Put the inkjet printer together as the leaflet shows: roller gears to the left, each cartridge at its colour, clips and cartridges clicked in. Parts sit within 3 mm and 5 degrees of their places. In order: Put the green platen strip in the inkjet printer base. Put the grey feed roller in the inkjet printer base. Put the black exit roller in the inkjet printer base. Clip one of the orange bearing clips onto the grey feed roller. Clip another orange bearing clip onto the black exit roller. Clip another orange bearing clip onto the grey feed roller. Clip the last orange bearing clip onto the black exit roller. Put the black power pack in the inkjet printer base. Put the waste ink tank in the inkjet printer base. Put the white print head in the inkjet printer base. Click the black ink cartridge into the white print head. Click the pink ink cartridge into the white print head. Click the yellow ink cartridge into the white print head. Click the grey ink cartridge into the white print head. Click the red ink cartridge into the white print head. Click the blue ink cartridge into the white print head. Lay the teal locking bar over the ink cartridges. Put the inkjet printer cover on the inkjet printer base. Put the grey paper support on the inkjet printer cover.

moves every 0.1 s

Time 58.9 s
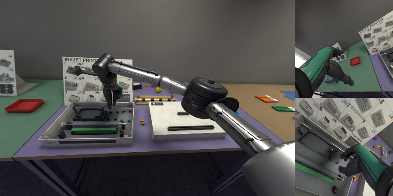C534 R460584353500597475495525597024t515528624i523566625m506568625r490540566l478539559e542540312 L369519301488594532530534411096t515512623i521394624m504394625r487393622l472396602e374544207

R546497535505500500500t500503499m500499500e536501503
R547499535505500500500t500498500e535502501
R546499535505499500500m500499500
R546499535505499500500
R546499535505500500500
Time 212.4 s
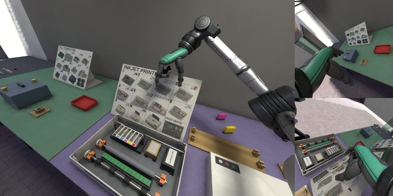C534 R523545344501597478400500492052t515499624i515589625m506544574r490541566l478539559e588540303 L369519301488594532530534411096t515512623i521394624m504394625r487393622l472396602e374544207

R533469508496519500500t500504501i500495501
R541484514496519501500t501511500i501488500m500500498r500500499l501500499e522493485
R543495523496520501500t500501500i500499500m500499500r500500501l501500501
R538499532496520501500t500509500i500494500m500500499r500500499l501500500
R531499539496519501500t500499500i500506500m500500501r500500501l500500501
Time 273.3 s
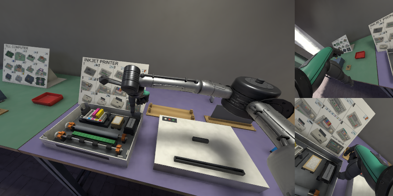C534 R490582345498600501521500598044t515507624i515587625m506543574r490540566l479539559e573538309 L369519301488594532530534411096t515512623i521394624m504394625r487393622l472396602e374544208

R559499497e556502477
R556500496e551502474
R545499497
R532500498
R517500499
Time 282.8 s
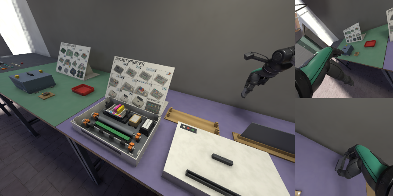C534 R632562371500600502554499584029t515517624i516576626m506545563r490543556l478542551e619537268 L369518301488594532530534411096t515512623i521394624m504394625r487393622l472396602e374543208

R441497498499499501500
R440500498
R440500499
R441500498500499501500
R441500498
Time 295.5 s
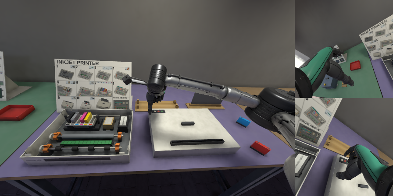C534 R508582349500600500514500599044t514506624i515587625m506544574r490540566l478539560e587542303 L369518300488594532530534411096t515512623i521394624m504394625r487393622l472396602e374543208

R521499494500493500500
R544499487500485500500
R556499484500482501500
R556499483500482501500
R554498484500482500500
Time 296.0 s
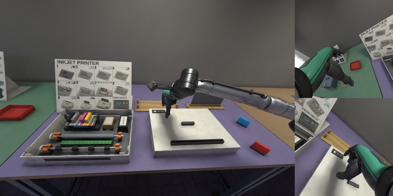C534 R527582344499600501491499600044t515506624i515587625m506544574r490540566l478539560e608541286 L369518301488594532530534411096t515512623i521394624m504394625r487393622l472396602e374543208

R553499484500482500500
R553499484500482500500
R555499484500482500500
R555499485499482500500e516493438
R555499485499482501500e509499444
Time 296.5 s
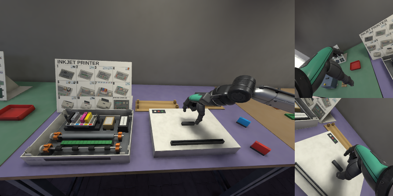C534 R555582335499600501460499591044t515506624i515587625m506544574r490540566l478539560e624536252 L369518301488594532530534411096t515512623i521394624m504394625r487393622l472396602e374543208

R554499485499481501500
R554500484500482500500
R554500484500487500500
R554499484500493500500
R554499485e496507474
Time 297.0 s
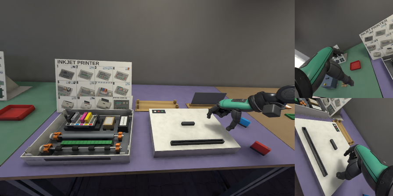C534 R583582327498600501438498579044t515506624i515587625m506544574r490540566l478539560e625537229 L369518301488594532530534411096t515512623i521394624m504394625r487393622l472396602e374543208

R553500484499499499500e496508477
R553500484e496507481
R554500484e496505483
R554503484e497505488
R553506485499500500500e498505492
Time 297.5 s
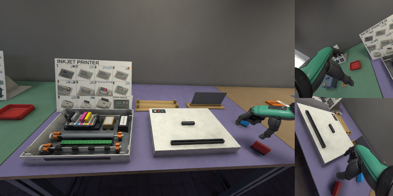C534 R611582319498600501438498578044t515506624i515587625m506544574r490540566l478539560e623540219 L369518300488594531530534411096t515512623i521394624m504394625r487393622l472396602e374543208

R551511485e499505496
R546518486
R530521491
R514521496
R504513499
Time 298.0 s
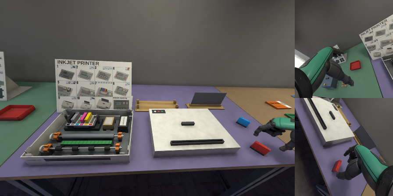C534 R629592313497600500438498578044t515506624i515587625m506544574r490540566l478539560e622543218 L369518301488594532530534411096t515512623i521394624m504394625r487393622l472396602e374543208

hold
hold
hold
R500510502
R500521503500501500500
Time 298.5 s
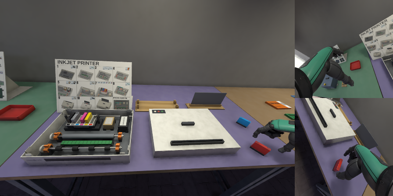C534 R630595314498600500438499578044t515506624i515587625m506544574r490540566l478539560e622544218 L369518301488594532530534411096t515512623i521394624m504394625r487393622l472396602e374543208

R500519503
R501510501
R500503500
R500500499
hold
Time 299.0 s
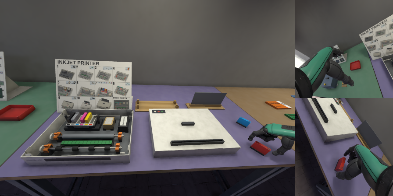C534 R630600314498600500438499579044t515506624i515587625m506544574r490540566l478539560e622545219 L369518301488594532530534411096t515512623i521394624m504394625r487393622l472396602e374543208

Rt500503500i500497500
Rt500505500i500495500
Ri500495500
R500499500t500504500i500495500
Rt500504500i500495500
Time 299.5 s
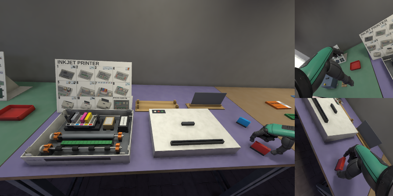C534 R630601314498600500438499579036t514511624i515581625m506544574r490540566l478539560e622545219 L369518301488594532530534411096t515512623i521394624m504394625r487393622l472396602e374543208

Ri500495500
Rt500503500i500495500
Rt500504500i500495500
Ri500498500
Rt501504500i501496500
Rt501511499i501489498m500500497r500500498l501500498
Rt502518497i502482496r500500497
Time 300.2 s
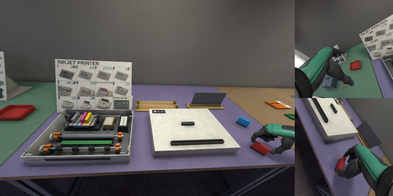C534 R630601314498600500438499579030t515515625i515576625m506544574r490540565l479539559e622545219 L369518301488594532530534411096t515512623i521394624m504394625r487393622l472396602e374543208

Ri502481496m500500497l501500497
Rt501520496i502481496m500500497r500500497
Rm500500497r500500497l500500498
Rm500500497l500500498
Rm500500497r500500497l500500498
hold
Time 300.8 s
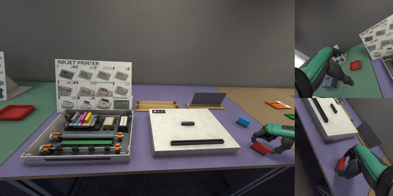C534 R630601314498600500438499579029t515516624i515575625m506544567r491540560l479540554e622545219 L369518301488594532530534411096t515512623i521394624m504394625r487393622l472396602e374543208

Rm500500497r500501497l500501498
hold
R501499499m500500497l500501498
Rr499501499l500501498
hold
hold
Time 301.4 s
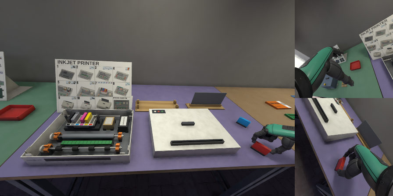C534 R630601314498600500438499579029t515516624i515575625m506544564r490542557l478541551e622545219 L369518301488594532530534411096t515512623i521394624m504394625r487393622l472396602e374543208

R498476501500501500500m500501499r500501499
R494453501500503500500
R486443501500504500500
R477447502499505500500e499491496
R466455505499505500500
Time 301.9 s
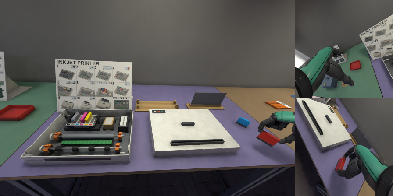C534 R625581315498600500443499582029t515516624i515575625m506545563r490542556l478541551e622540217 L369518301488594532530534411096t515512623i521394624m504394625r487393622l472396602e374543208

R458465507500505500500
R451476507500505500500
R446484507500505500500
R443490508500504501500
R443495508501504501500
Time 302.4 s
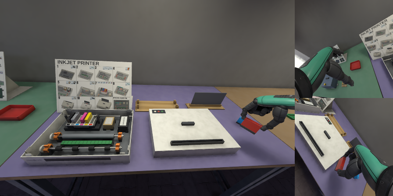C534 R599569318499600499450500587029t515516624i515575625m506545563r490542556l478541551e622535218 L369518301488594532530534411096t515512623i521394624m504394625r487393622l472396602e374543208

R444498508501505501500
R443499507500505501500e504494519
R443499507500505501500
R443499508500505501500
R443499508501505500500
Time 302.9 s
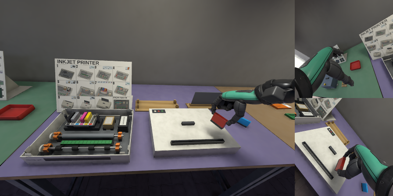C534 R573569322498600500457500590029t515516624i515575625m506545563r490542556l478541551e624531229 L369518300488594532530534411096t515512623i521394624m504394625r487393622l472396602e374543208

R442499508501504500500
R442499508500504501500
R443498508500505501500
R443499508500505501500
R443499507501505501500
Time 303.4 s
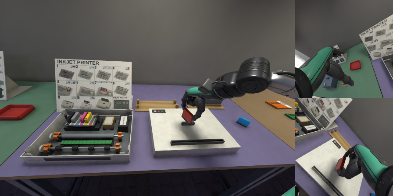C534 R540569326498600500465500594029t515516624i515575625m506545563r490542556l478541551e622534260 L369518300488594532530534411096t515512623i521394624m504394625r487393622l472396602e374543208

R442499507501505500500e467524574
R442498507500505500500e458521570
R442498507500505500500
R442499507500505500500
R442500507501505500500
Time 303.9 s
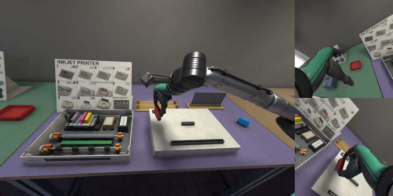C534 R511569330498600500474500597029t515516624i515575625m506545563r490542556l478541551e599544295 L369518301488594532530534411096t515512623i521394624m504394625r487393622l472396602e374543208

R442499507501504500500
R443499506501504500500e441502531
R443499506500505500500e441498524
R443499507500505500500e441497518
R443498507501504501500
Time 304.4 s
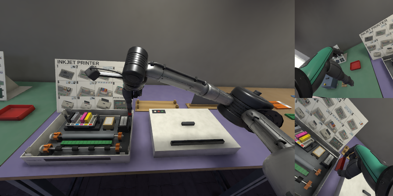C534 R481569334499600499483500598029t515516624i515575625m506545563r490542556l478541551e568545310 L369518301488594532530534411096t515512623i521394624m504394625r487393622l472396602e374543208

R443500507501504501500
R443501507501505501500
R444504507501505500500
R445507507501504501500e446495493
R447514507501504501500e450498489
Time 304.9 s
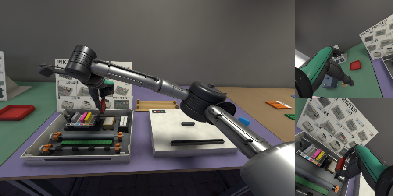C534 R454571338499600500490500600029t515516624i515575625m506545563r490542556l478541551e537543311 L369518301488594531530534411096t515512623i521394624m504394625r487393622l472396602e374543208

R453521506501504501500e454502487
R469525504501503501500
R486523503500502501500
R497514502
R501505501
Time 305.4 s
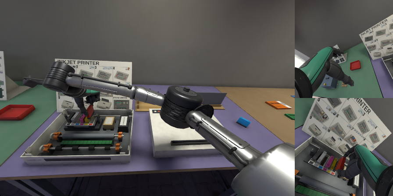C534 R437582340499600500496500600029t515516624i515575625m506545563r490542556l478541551e524545306 L369518300488594531530534411096t515512623i521394624m504394625r487393622l472396602e374543208

hold
hold
hold
hold
hold
R500499501
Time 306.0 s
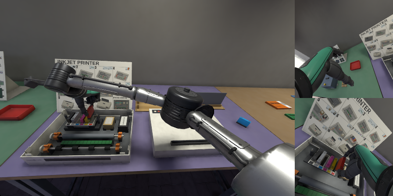C534 R437582340498600500496500600029t515516624i515575625m506545563r490542556l478541551e524546306 L369518301488594532530534411096t515512623i521394624m504394625r487393622l472396602e374543208

hold
hold
hold
R501500500
R501502500
R501504500
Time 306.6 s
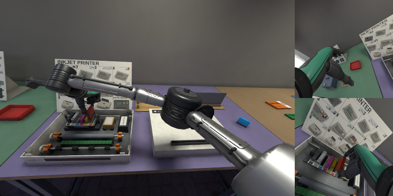C534 R437583340498600500496500600029t515516624i515575625m506545563r490542556l478541551e524546306 L369518301488594532530534411096t515512623i521394624m504394625r487393622l472396602e374543208

R501505499
R502505499
R502505500
R502504501
R501504500
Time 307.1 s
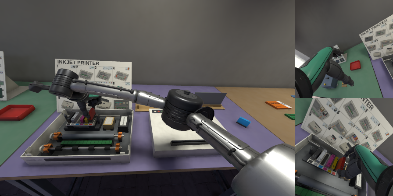C534 R438586340498600500496500600029t515516624i515575625m506545563r490542556l478541551e525548307 L369518301488594532530534411096t515512623i521394624m504394625r487393622l472396602e374543208

R500504500
R500505500
R500505500
R501505500
R500505500
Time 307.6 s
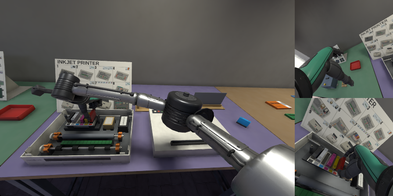C534 R438590340498600500496500600029t515516624i515575625m506545563r490542556l478541551e525549306 L369518301488594532530534411096t515512623i521394624m504394625r487393622l472396602e374543208

R500503500
R500501499
hold
hold
hold
R500503500t501529493i504471492m500500501
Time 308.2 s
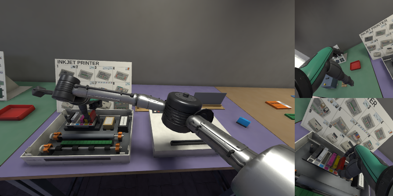C534 R438590340498600500496500600029t515516624i515575625m506545563r490542556l478541551e525550306 L369518301488594532530534411096t515512623i521394624m504394625r487393622l472396602e374543208

R500506500t503538488i506462486
R501508500499501499500t503539488i506461486r500501500
R501510501498501499500t504540487i506461485
R500510501497500499500m500500499
R501512501
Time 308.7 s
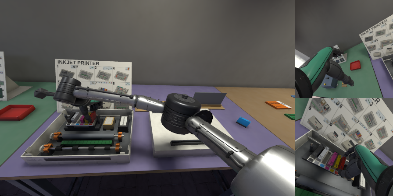C534 R438593341499600499497501600028t514517624i517575625m506545563r490543556l478541551e524551306 L369518301488594532530534411096t515512623i521394624m504394625r487393622l472396602e374544208

R500514501497500499500
R500517501
R500516500498499499500
R500510500
R500504500501499500500
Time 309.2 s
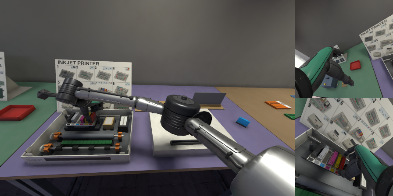C534 R438595341499600497497503600028t514517624i518574625m506545563r490543556l478541551e524552306 L369518301488594532530534411096t515512623i521394624m504394625r487393622l472396602e374544208

R499498499504499500500t503531492i501470491e503497502
R499498499t501511498i500489498
Rt500499500i501500500
Rt500499500i501501500
Rt500498500i501501500
